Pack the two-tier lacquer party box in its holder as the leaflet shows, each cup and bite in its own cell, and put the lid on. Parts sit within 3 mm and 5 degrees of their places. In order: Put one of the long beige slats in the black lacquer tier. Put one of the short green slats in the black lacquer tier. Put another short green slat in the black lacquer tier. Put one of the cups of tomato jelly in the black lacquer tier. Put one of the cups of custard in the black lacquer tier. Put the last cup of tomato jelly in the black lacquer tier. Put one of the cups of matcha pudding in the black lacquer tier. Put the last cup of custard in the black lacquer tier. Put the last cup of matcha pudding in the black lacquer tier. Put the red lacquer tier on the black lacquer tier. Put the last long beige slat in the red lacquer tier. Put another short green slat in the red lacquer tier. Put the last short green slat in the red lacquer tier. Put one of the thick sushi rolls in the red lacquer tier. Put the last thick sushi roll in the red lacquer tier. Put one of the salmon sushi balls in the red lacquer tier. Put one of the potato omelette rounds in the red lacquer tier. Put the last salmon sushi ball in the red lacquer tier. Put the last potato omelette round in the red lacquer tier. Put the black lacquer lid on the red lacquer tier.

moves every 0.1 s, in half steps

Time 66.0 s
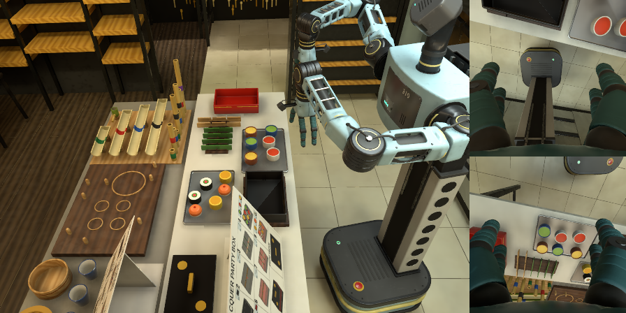C543 R560703582500600500519500402112t519434631i519566631m481566631r481434631e622650627 L549706503500600500481500598112t519566631i519434631m481434631r481566631e578669434

R504498498 L504498498
L506498490500494500500
L512498476502486499500e506484472
L523494445501468497500e514468441
L536490409503446494500e529462404
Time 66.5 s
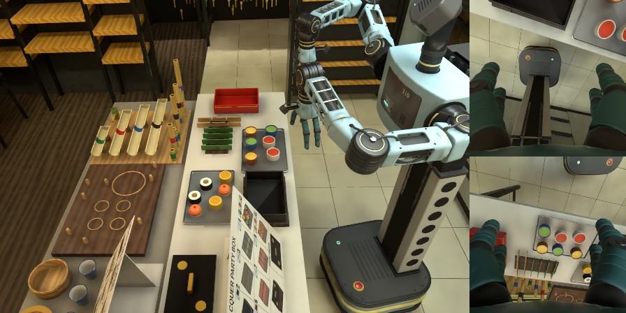C543 R560703582500600500519500402112t519434631i519566631m481566631r481434631e622650627 L551706498501600500470500596112t519566631i519434631m481434631r481566631e579667430

L550488379504428491500
L557488359505416488500
L562486350507410487500
L563486348508406489500
L564486347509406491500
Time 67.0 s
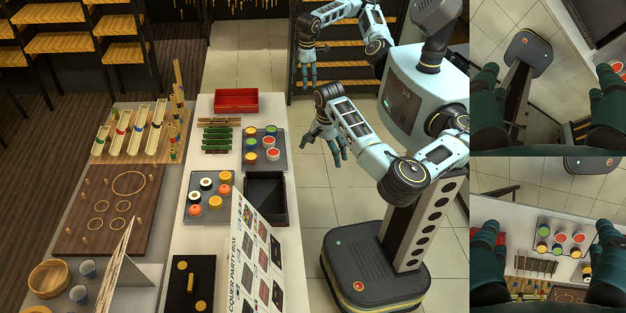C543 R560703582500600500519500402112t519434631i519566631m481566631r481434631e622650627 L562703470504600508421498561112t519566631i519434631m481434631r481566631e592666402

L564486347509406491500
L566486346509406491500
L566486346510406493500
L564486347511406494500
L565486349512406496500
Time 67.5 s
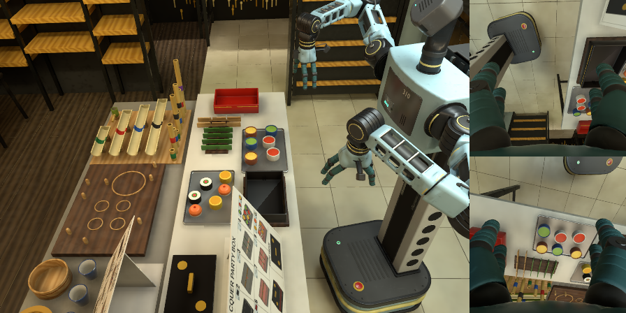C543 R560703582500600500519500402112t519434631i519566631m481566631r481434631e622650627 L575700438499598518400499498112t519566631i519434631m481434631r481566631e625668380

L565486349511406499500
L567486348510406502500
L565486349508406503500
L565486349509406504500
L565486349507406505500e647500547
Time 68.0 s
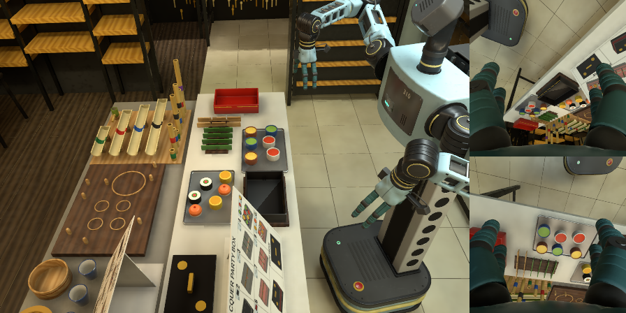C543 R560703582500600500519500402112t519434631i519566631m481566631r481434631e621650627 L587698408483596521423500436112t519566631i519434631m481434631r481566631e665667379

L565486349506406508500e625504554
L565486353505408509500e606506555
L563488361504412507500e582506549
L554490384503426505500e559504539
L540492412500444504500
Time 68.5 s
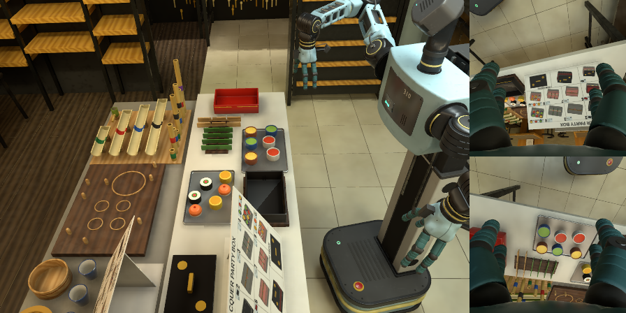C543 R560703582500600500519500402112t519434631i519566631m481566631r481434631e621650627 L599695379468594510473501404112t519566631i519434631m481434631r481566631e686668390

L523494445499466503500
L513496473498482501500
hold
hold
hold
hold
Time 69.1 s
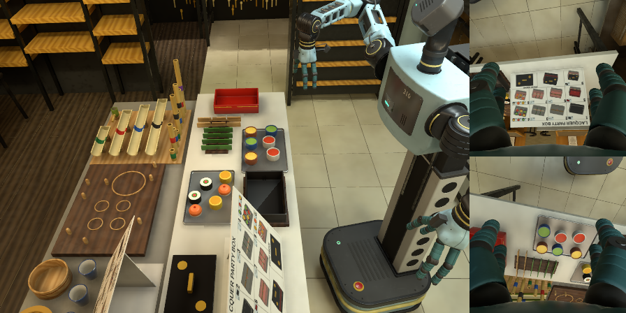C543 R560703582500600500519500402112t519434631i519566631m481566631r481434631e621650627 L602695374466594506484500401112t519566631i519434631m481434631r481566631e689668392

hold
L500500500 B504500499
B513500498
B525499495
L490502498500500500500 B537499493
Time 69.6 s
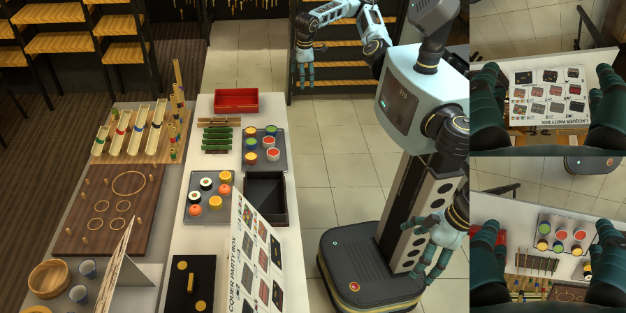C543 R556702582500600500518500402112t519434631i519566631m481566631r481434631e617650626 L595694374466594506483500401112t519566631i519434631m481434631r481566631e684668391

L488502499 B548499491
B556499490
B560498488
B561498488
B559498489
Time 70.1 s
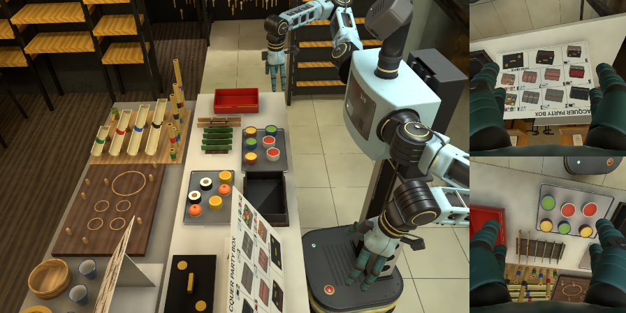C543 R528703580500600500515500401112t519434631i519566631m481566631r481434631e594650623 L559695371466594507479500402112t519566631i519434631m481434631r481566631e652668386

B555498490
B547499491
B536499493
R507498501 L507498501 B524500496
B511500498
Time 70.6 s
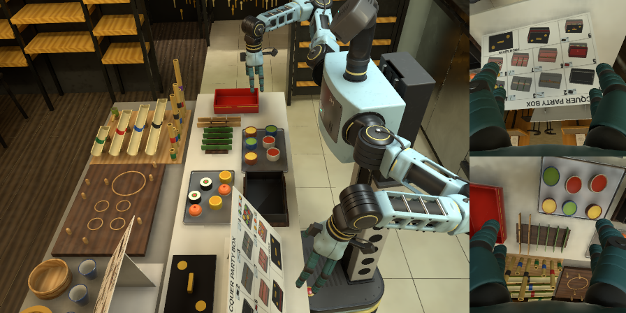C543 R510703580501600500512500401112t519434631i519566631m481566631r481434631e576650621 L536695370467594508477500403112t519566631i519434631m481434631r481566631e627668383

hold
hold
hold
hold
hold
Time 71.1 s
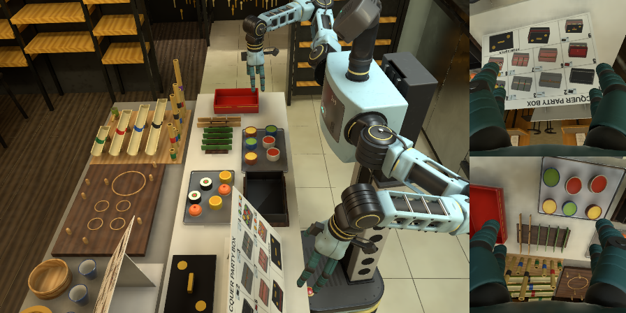C543 R511703580500600500512500401112t519434631i519566631m481566631r481434631e575650621 L537695371467594508477500403112t519566631i519434631m481434631r481566631e626668382

hold
hold
hold
R493512504t500511500i500490500m500490500r500510500
R480528508500502500500t500512500i500488500m500488500r500512500
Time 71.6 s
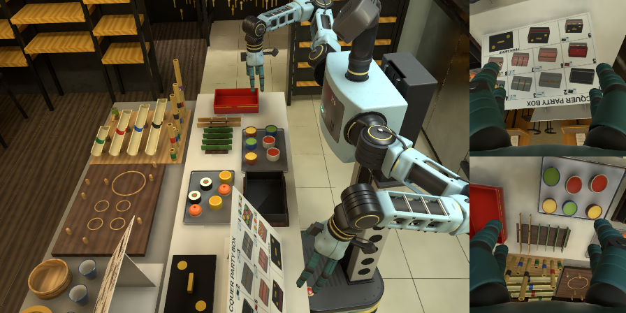C543 R510704581500600500512500401104t519441632i519561632m481561632r481439632e575650621 L537695370466594508477500403112t519566631i519434631m481434631r481566631e626668382

R456558519500504500500t500511500i500489500m500489500r500511500
R435584527500506500500t500511499i500490499m500490499r500510499
R416606533501508502500t500511500i500489500m500489500r500510500
R409620537501510502500t500511500i500489500m500489500r500511500
R402628538501510502500t500512500i500489500m500489500r500511500
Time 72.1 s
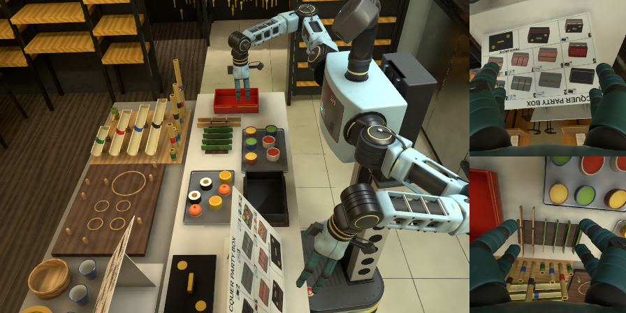C543 R495722586501600499507499400070t519458631i519544631m481544631r481455631e563661623 L537695371467594508477500403112t519566631i519434631m481434631r481566631e626668382

R402630538501510502500t500511500i500489500m500489500r500511500
R402630538502510504500t500512500i500489500m500489500r500511500
R402630538502510504500t500512500i500488500m500488500r500511500
R409624537502510504500t500512500i500488500m500488500r500512500
R417616532502508504500t500506500i500488500m500488500r500512500
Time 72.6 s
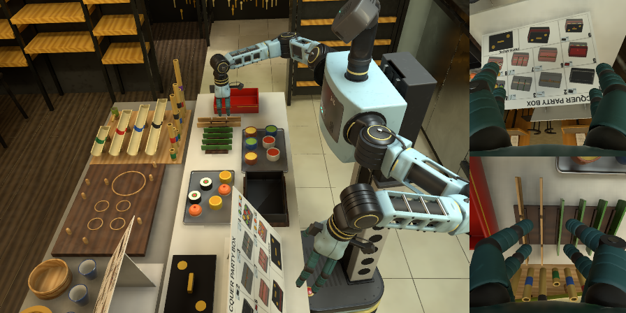C543 R475749594502600498500498400035t519477631i519528632m481528632r481472632e548686618 L537695371467594508477500403112t519566631i519434631m481434631r481566631e626668382

R442594523505506504500t500504500i500494500m500494500r500506500
R466568513505504504500i500495500m500495500r500506500
R488538506t500507498i500492497m500492497r500508497
R496518502t500501500i500498500m500498500r500503500
hold
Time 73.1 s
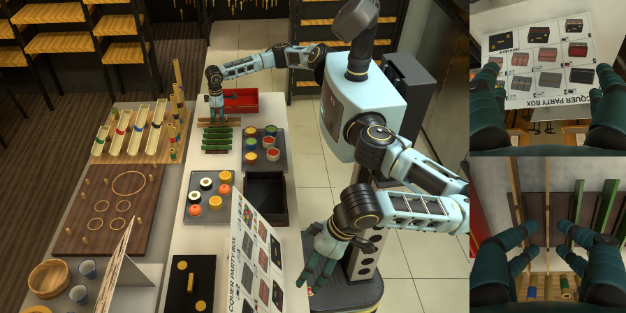C543 R469761596500600500498500400022t519481631i519519631m481519631r481481631e543695613 L537695371467594508477500403112t519566631i519434631m481434631r481566631e626668382

Ri500502501m500502501
Rr500499500
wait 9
R503498501
hold
hold
R503504501t500506500i500495500m500495500r500505500
R503510501
